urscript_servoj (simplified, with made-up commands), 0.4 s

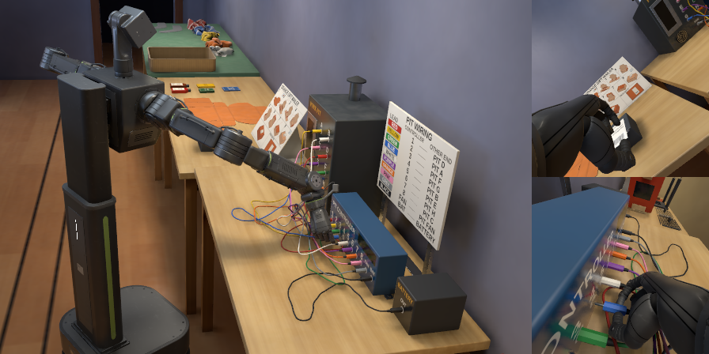R joints 40 86 -71 70 -120 57 -37, 359 -729 36, 43 -13 -90, -64 -74 -20, 2, tips 14 28 91, 18 47 93, 6 38 52, -9 37 47, -18 35 43. L joints 62 103 -86 135 61 -13 18, 401 299 161, 30 -17 -94, -81 47 -34, 13, tips 14 -21 90, 14 -58 91, 5 -36 62, -8 -34 56, -18 -33 50. Torso joints 741. Base. Camera -935 -1722 994, 64 65 -42, 73 -68 5
right: servoj([0.6924, 1.5096, -1.2356, 1.2245, -2.1027, 1.0031, -0.6495])
right: rq_move(248)
right: set_thumb([0.014, 0.028, 0.091])
right: set_index([0.018, 0.047, 0.093])
right: set_middle([0.006, 0.038, 0.052])
right: set_ring([-0.009, 0.037, 0.047])
right: set_little([-0.018, 0.035, 0.043])
left: servoj([1.0822, 1.7932, -1.4962, 2.3509, 1.0733, -0.2249, 0.3157])
left: rq_move(213)
left: set_thumb([0.014, -0.021, 0.090])
left: set_index([0.014, -0.058, 0.091])
left: set_middle([0.005, -0.036, 0.062])
left: set_ring([-0.008, -0.034, 0.056])
left: set_little([-0.018, -0.033, 0.050])
set_torso([0.741])
set_base([0.000, 0.000, 0.0000])

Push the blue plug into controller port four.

right: servoj([0.6984, 1.4936, -1.2283, 1.2076, -2.1211, 1.0124, -0.6113])
right: rq_move(254)
right: set_thumb([0.016, 0.036, 0.087])
right: set_index([0.017, 0.038, 0.087])
right: set_ring([-0.009, 0.037, 0.046])
left: rq_move(212)
left: set_index([0.014, -0.057, 0.091])
left: set_ring([-0.008, -0.034, 0.055])
left: set_little([-0.018, -0.033, 0.049])
